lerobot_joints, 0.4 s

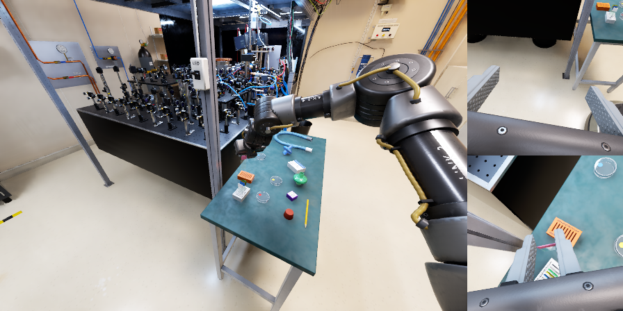R joints 118 17 -124 94 -49 -12 -20, 695 -142 197, 63 7 -77, 11 -99 0, 24. L joints 89 121 -53 116 -64 42 -111, 305 552 347, 71 -44 -55, -62 -77 -18, 110. Torso joints 602. Base. Head -8 34. Camera 138 -13 577, 82 -12 -56, -15 -99 0
{"right_j1.pos": 118.4, "right_j2.pos": 16.8, "right_j3.pos": -124.2, "right_j4.pos": 93.8, "right_j5.pos": -49.5, "right_j6.pos": -11.8, "right_j7.pos": -19.6, "right_grip.pos": 22, "left_j1.pos": 88.6, "left_j2.pos": 120.5, "left_j3.pos": -52.7, "left_j4.pos": 116.3, "left_j5.pos": -63.8, "left_j6.pos": 42.3, "left_j7.pos": -111.4, "left_grip.pos": 100, "t1.pos": 602.4, "forward.pos": 0.0, "left.pos": 0.0, "turn_left.pos": 0.0, "pan.pos": -8.4, "tilt.pos": 34.3}

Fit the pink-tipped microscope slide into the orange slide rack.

{"right_j1.pos": 115.1, "right_j2.pos": 23.7, "right_j3.pos": -122.4, "right_j4.pos": 88.7, "right_j5.pos": -39.0, "right_j6.pos": -3.6, "right_j7.pos": -45.1, "right_grip.pos": 18, "left_j1.pos": 88.4, "left_j2.pos": 120.4, "left_j3.pos": -52.5, "left_j4.pos": 116.3, "left_j5.pos": -63.9, "left_j6.pos": 42.3, "left_j7.pos": -111.3, "left_grip.pos": 100, "t1.pos": 601.4, "forward.pos": 0.1, "left.pos": 0.0, "turn_left.pos": 0.0, "pan.pos": -8.4, "tilt.pos": 34.3}
